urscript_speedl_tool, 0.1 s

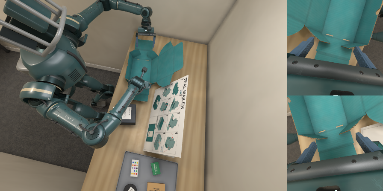R 14 765 412, 9 89 45, 99 -2 -17, 108. L 46 754 738, 1 89 -46, -100 2 2, 110. Base. Camera 1655, 4 92 40, 100 -4 0

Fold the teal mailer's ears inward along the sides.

speedl(in_tool([0.001, -0.005, 0.013, -0.01, 0.01, -0.10]), a=5) # right
rq_move(4) # right
speedl(in_tool([-0.004, 0.000, 0.010, 0.04, 0.05, 0.11]), a=5) # left
rq_move(1) # left
set_base([0.000, 0.000, 0.00])
